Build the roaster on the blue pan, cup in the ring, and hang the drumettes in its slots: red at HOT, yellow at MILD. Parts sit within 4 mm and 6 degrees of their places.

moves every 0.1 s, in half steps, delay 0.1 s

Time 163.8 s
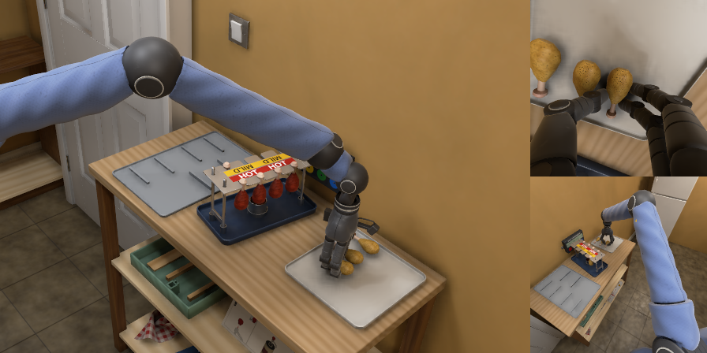C535 R563766540500600500454500411022t500473676i515526677m485510678e451631530

R496456505500506500500
R495440511500510500500t500507498
R492424521501522498500i500495499
R488418533501536498500t500508498m500494498
R484418546502548497500
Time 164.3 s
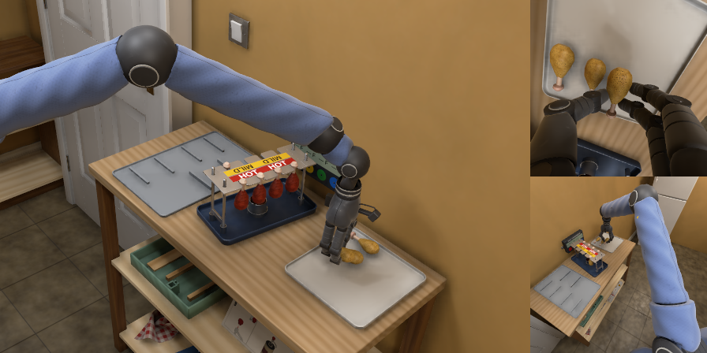C535 R562752543501600500443501418022t500473676i515526678m485509678e446622530

R480420555501554496500t500509497i500494498m500493497e488482499
R476420564499556492500
R473420572497556490500
R468418575495556486500
R464418580493554485500
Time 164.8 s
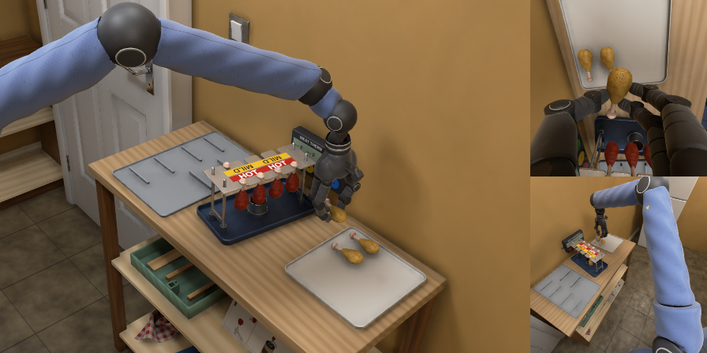C535 R557731559509600498411507456021t500474676i515525677m485509677e439611529

R460422582491552481500
R456428584490550480500
R450434587489548477500
R447440587488546472500
R443448587488546469500
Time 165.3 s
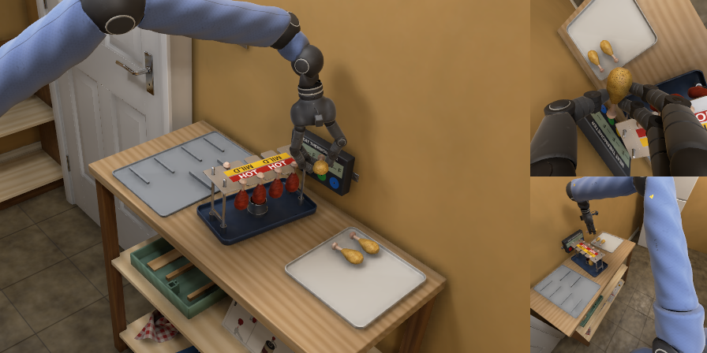C535 R546712582524595481403525500021t500474676i515525677m485509677e431599541

R439456584489544467500
R437468580490542463500
R433478575490540459500
R433492570492538457500
R433500563494538457500
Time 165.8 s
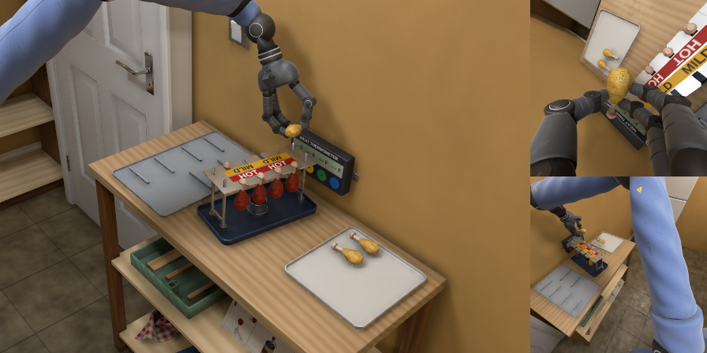C535 R530702604544580459424558530021t500474676i515525677m485509677e423593564

R434510554497536453500
R436518548498532452500
R443524535500528456500e486528608
R451526527501524461500e486532601
R456528520504522464500e481532602
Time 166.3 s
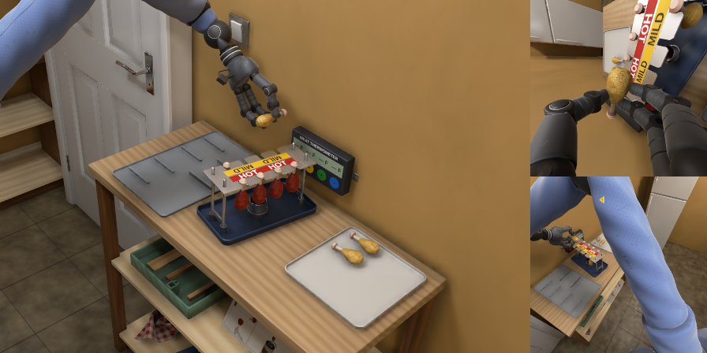C535 R515707617559556442466582546021t500474676i515525677m485509677e418597590

R458532517505522462500e469534611
R458532514505522462500e462538618
R460536511506520460500e460546617
R461538506509520460500e461554612
R463544500513522458500e462564611
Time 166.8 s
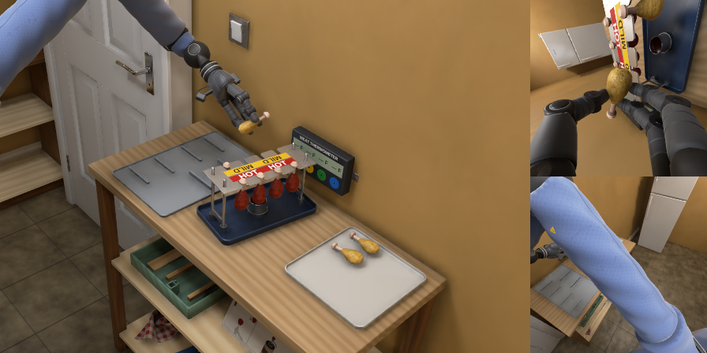C535 R504716622564536433507585552021t500474676i515525677m485509677e407605619

R464544499516524454500e463574609
R467548494518524451500e467582604
R473546490521524451500e472584591
R477544484522524452500e481582575
R484540478525524451500e491576557
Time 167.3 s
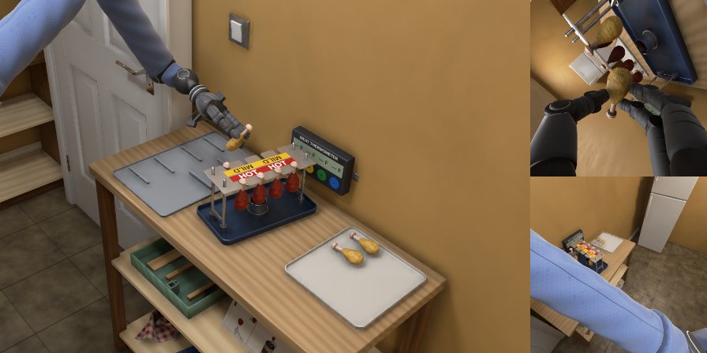C535 R496728621561519423552563558021t500474676i515525677m485509677e398623644

R490536473525522454500e502566541
R497532466525520459500e514556525
R502524467523516465500e522544511
R504514471518512476500e520530502
R502506480511508485500
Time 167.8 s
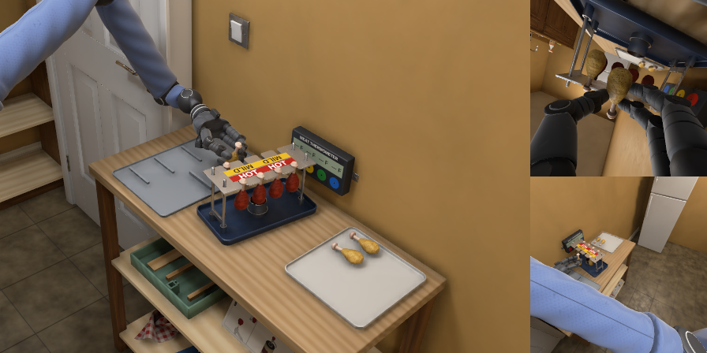C535 R495737614554514417580525555021t500474676i515525677m485509677e400633648

R500500490
R498498496
hold
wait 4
R498496499501500498500
R498496496
